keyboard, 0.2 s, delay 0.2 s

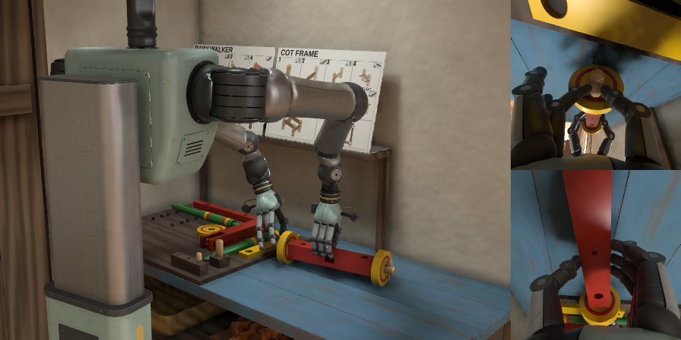R 215 656 1787, 0 100 2, -54 2 -84, 39, tips 0 -29 145, 23 27 146, 0 27 146, -23 27 146. L 78 652 1877, 34 91 -24, 55 2 83, 10, tips 0 15 145, 23 -77 146, 0 -13 147, -23 -77 146. Base. Camera 731, 0 23 97, 100 0 0

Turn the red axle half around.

R> x15 L> x10 thumb 0 3 1 middle 0 -6 2
